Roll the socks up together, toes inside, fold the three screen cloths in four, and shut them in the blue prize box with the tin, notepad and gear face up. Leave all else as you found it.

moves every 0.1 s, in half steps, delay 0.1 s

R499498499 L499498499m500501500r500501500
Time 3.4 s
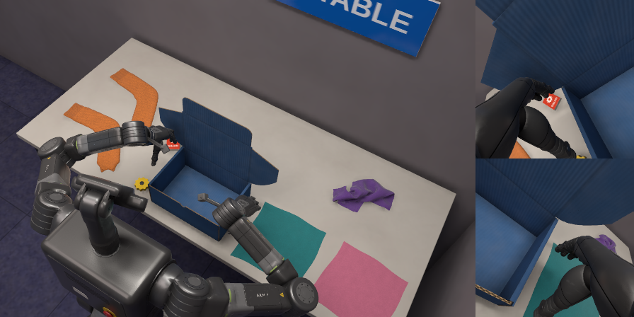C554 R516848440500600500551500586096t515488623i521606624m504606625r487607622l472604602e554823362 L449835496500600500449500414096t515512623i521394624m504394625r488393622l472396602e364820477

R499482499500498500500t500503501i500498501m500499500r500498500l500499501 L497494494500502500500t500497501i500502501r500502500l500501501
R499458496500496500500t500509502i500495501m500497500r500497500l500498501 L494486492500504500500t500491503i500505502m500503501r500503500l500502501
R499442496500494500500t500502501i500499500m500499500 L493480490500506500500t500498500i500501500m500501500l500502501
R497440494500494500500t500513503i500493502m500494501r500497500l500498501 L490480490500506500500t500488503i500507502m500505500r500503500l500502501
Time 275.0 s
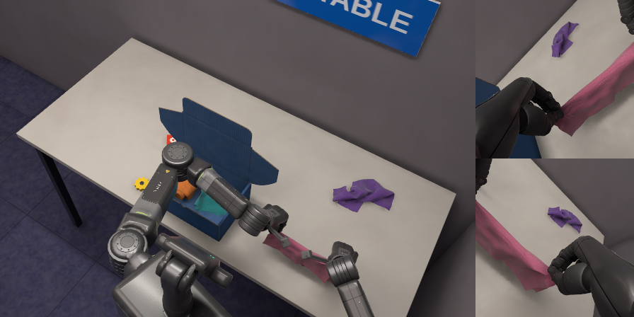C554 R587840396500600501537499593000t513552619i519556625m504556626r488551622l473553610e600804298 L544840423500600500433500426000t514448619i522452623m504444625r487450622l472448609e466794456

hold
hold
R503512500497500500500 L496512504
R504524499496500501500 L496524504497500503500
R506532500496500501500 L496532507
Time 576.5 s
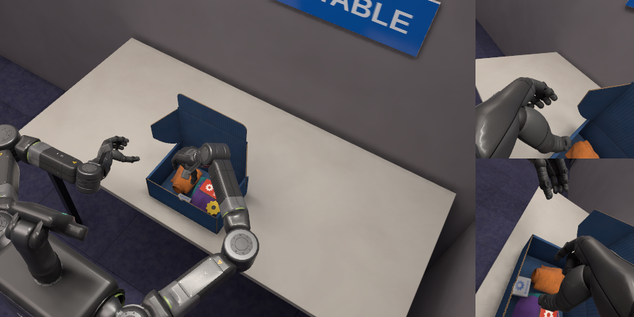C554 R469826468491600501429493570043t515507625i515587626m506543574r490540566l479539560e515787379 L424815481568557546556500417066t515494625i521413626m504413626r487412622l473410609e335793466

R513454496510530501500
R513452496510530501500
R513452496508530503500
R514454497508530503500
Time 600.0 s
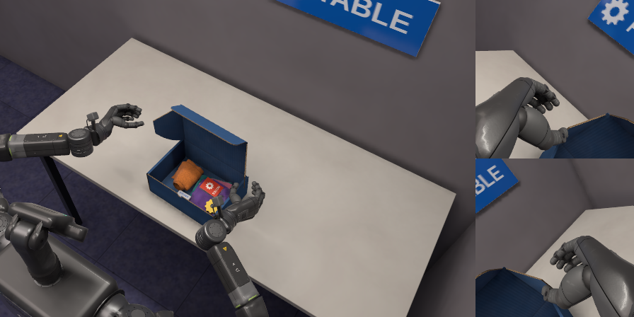C554 R518808446497531595600500503039t515520624i521574625m504574625r488575622l473577609e527815334 L431808511591531526527500404040t515480624i521426625m504425625r488425622l473423609e319795460

R497512542e493510541 L544512507
R499510538e493506535 L538510507e538524513
R499510535e492506531 L535510507e535526513
R499508533 L533508507e534524508
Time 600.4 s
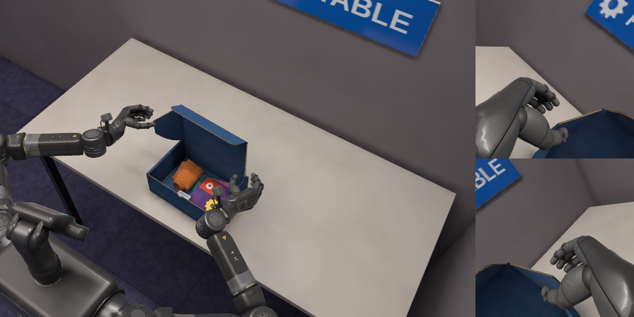C554 R518811456497531595600500503040t515520624i521575625m504574625r488575622l473577609e526817342 L439811513591531526527500404040t515480624i521426625m504425625r488425622l473423609e327799463

R497508531 L531508506e533526507
R499508530 L531510506e531526506
R497506523 L524506504e525518506
R499502510
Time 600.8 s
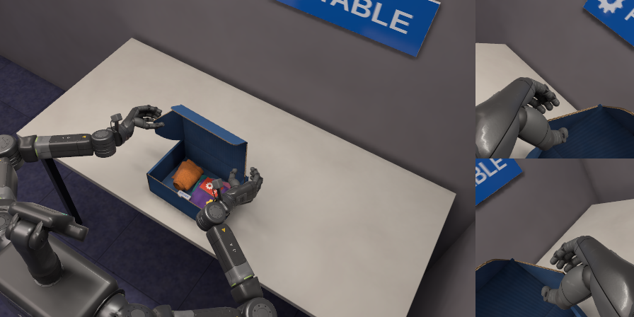C554 R518813462497531595600500503040t515520624i521575625m504574625r488575622l473577609e524819347 L446813515591531526527500404040t515480624i521426625m504425625r488425622l473423609e333804464

hold
L499496496
hold
hold
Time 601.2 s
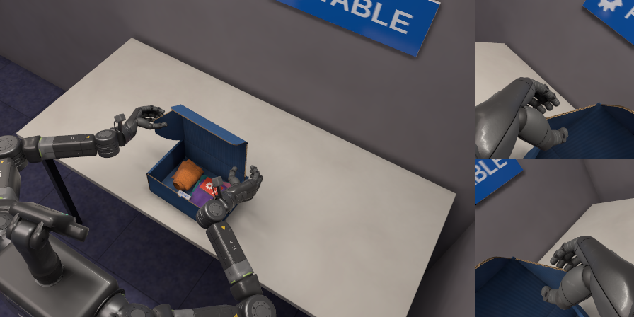C554 R517813463497531595600500503040t515520624i521575625m504574625r488575622l473577609e524819348 L447813515591531526527500404040t515480624i521426625m504425625r488425622l473423609e333804465

hold
L500498500
R499498499 L500498500
hold
hold
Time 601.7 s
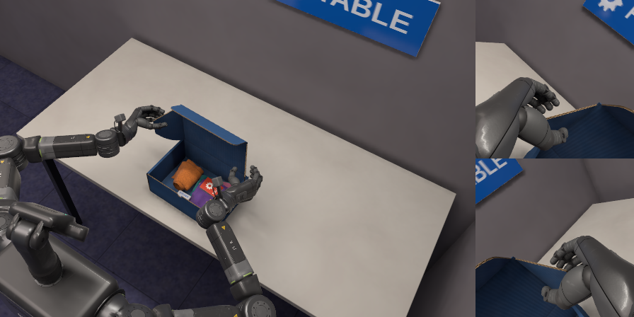C554 R517813463497531595600500503040t515520624i521575625m504574625r488575622l473577609e524819348 L447813515591531526527500404040t515480624i521426625m504425625r488425622l473423609e334804465

hold
Rt500504500i500495500m500496500r500494500l500494500 Lt500495500i500505500m500505500r500505500l500505500
hold
Ri500495500m500496500r500494500l500495500 Li500505500m500505500r500505500l500505500
Rt500503500i500495500m500496500r500494500l500495500 Lt500496500i500505500m500505500r500506500l500505500
Rt500503500i500495500m500496500r500494500l500495500 Lt500496500i500505500m500505500r500506500l500505500
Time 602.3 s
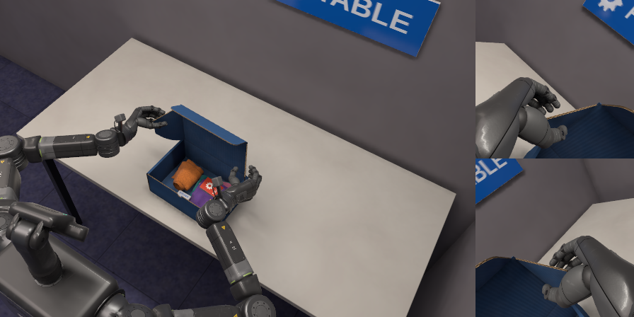C554 R517813463497531595600500503031t515523624i521569625m504570625r488568622l473571609e524819348 L447813515591531526527500404030t515476624i521431625m504431625r488430622l473429609e334804465

Rt500503500i500495500m500496500r500494500l500495500 Lt500496500i500505500m500505500r500506500l500505500
Rt500503500i500495500m500496500r500494500l500495500 Lt500496500i500505500m500505500r500506500l500505500
Rt500503500i500495500m500496500r500494500l500495500 Lt500496500i500505500m500505500r500506500l500505500
Rt500504500i500495500m500496500r500494500l500495500 Lt500495500i500505500m500505500r500506500l500505500
